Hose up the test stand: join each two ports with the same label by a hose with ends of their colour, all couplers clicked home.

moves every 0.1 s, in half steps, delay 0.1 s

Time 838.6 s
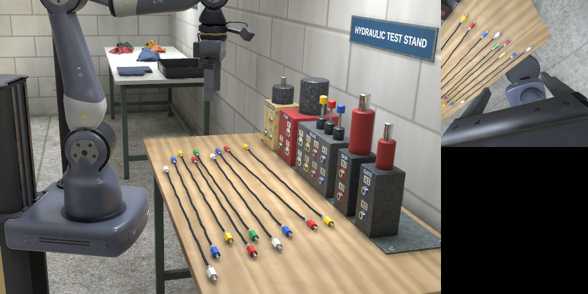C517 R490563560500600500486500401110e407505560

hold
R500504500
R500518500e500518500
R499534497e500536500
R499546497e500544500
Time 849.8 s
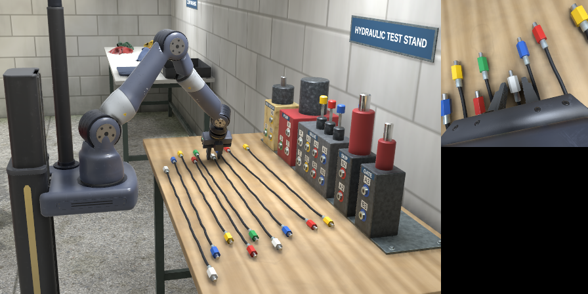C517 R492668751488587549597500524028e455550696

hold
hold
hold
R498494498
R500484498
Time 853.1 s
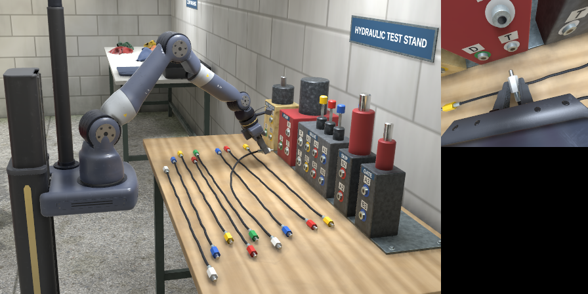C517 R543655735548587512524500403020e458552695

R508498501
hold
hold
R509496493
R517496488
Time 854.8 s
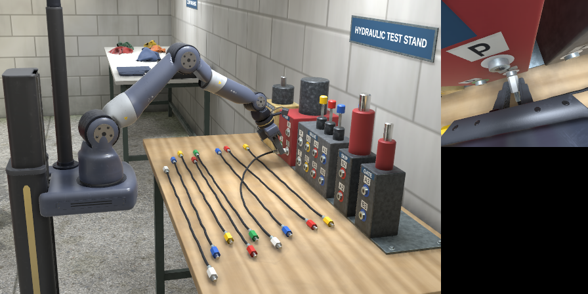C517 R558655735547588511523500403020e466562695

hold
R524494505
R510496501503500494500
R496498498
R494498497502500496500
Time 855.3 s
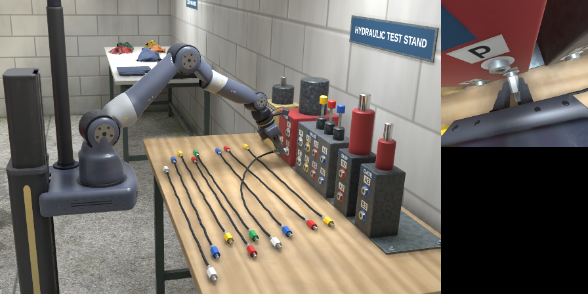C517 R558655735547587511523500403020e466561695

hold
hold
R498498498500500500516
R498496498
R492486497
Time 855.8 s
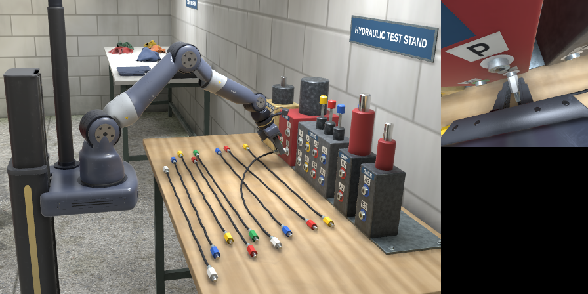C517 R558655735548587512523500403024e466560695

R485472492
R466454476
R451446455500502500500
R451454428500508500500
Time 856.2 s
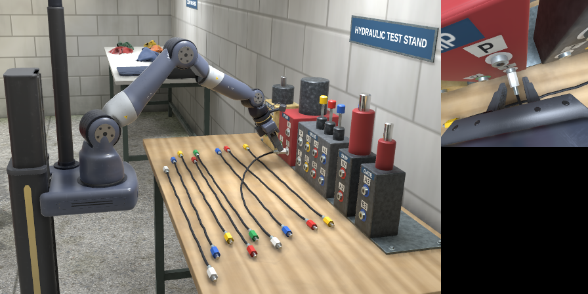C517 R554650732548587512523500403036e462555693

R460474407500516500500
R469486398500524500500
R473490393500528500500
R481494391500528500500
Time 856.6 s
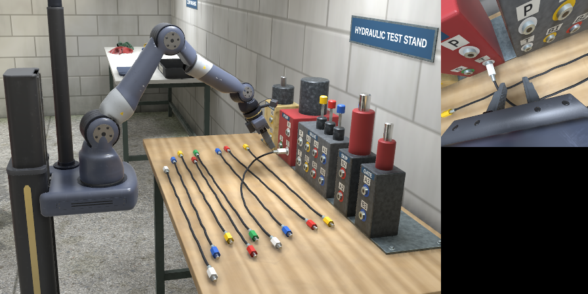C517 R545643714550586506512500401036e453543683

R484496390500530502500
R486498390500530502500
R489498392498530500500
R490498390498530500500
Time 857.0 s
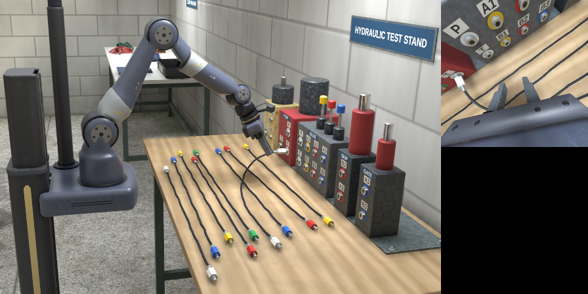C517 R541642690550587496490501401036e449539675

R490496390500530500500
R492498388500530500500
R494500391498530500500
R492500390498530500500
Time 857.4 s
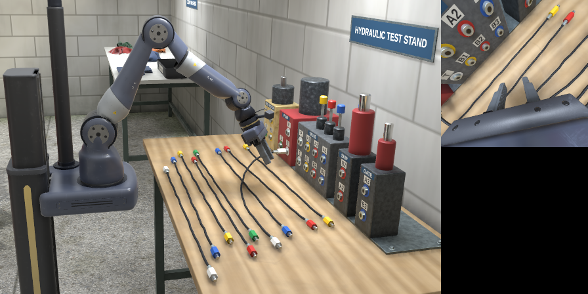C517 R539642665547587484467501405036e448537667

R492502388500530500500
R494502391500530500500
R494502391500530500500
R494502391498530500500
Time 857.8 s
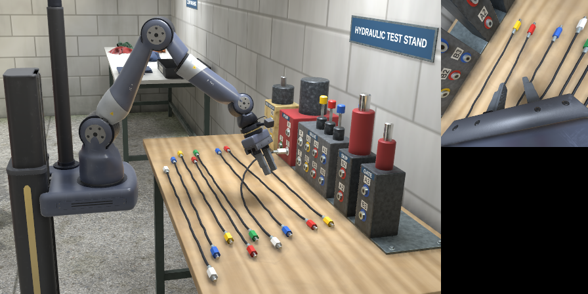C517 R538643641542587474447500415036e449538659

R493504393498528500500
R494506391500530500500
R493506393500530500500
R493508393498530500500
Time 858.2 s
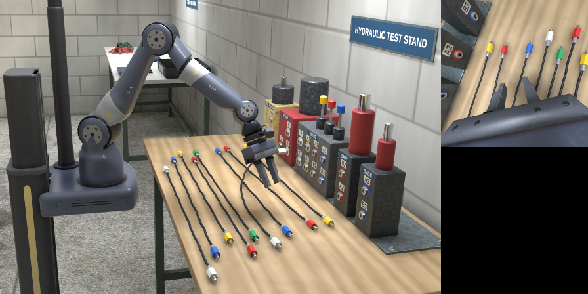C517 R537644617535587465429500429036e452540651

R493510395498530500500
R493514393498530500500
R495516395498528498500
R495522399500528500500
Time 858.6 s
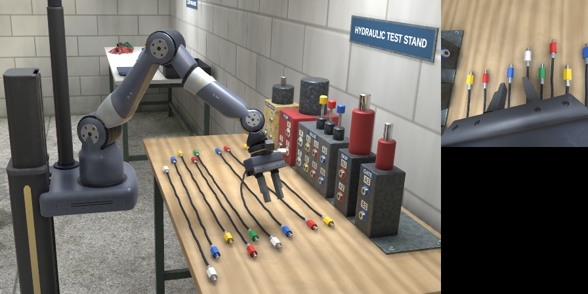C517 R536646594526587457415500448036e457546641

R493528411500528500500
R495532433498526500500
R496532457498520500500
R496522479
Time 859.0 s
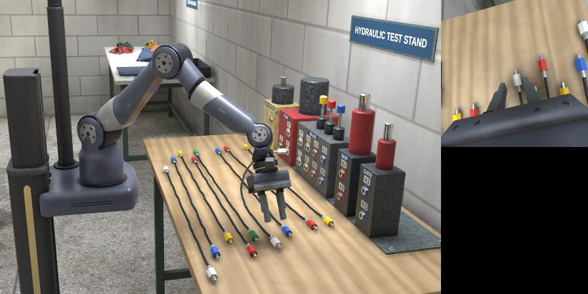C517 R535653574517587453406500467036e462555632

R497512492
hold
hold
hold
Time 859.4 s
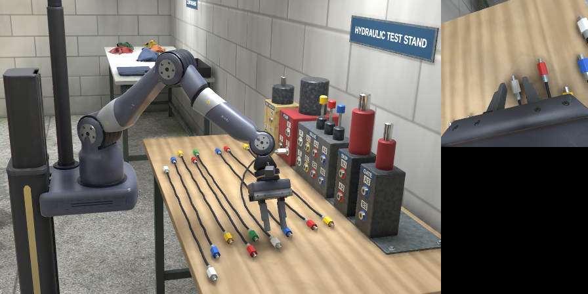C517 R535656571515586452404500471036e464558630

hold
R500498502500502500500
R500498504
R498500504
hold
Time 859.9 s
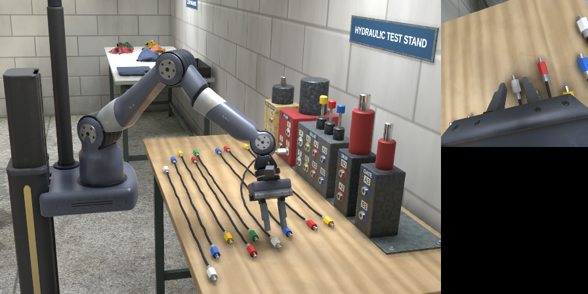C517 R535656571514586452404500471036e464558630

hold
hold
R500508502500500498497
R500520504
R499530506
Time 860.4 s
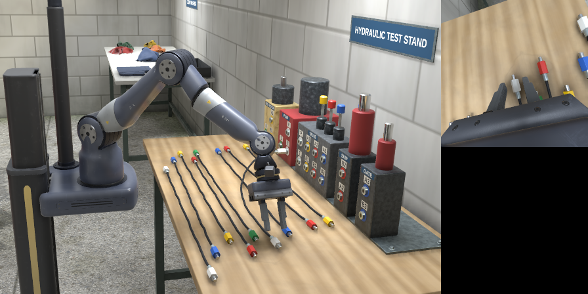C517 R535657572515586452404500471036e464558630

R501534506
R500534504
R500530502502500500500
R500520502
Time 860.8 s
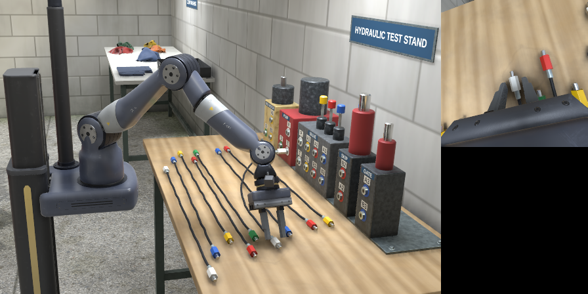C517 R535664573515586452404500471033e467562629

R498510500
hold
hold
R498498502500500500467
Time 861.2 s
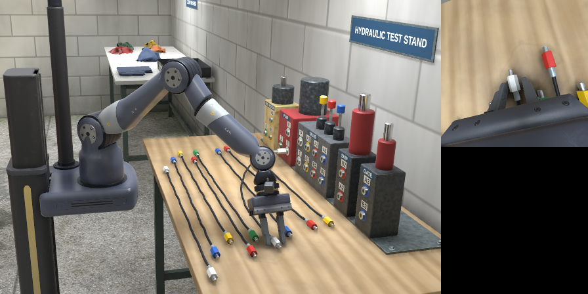C517 R535668573515587452404501471033e468564629

hold
R500500500
hold
R498500500
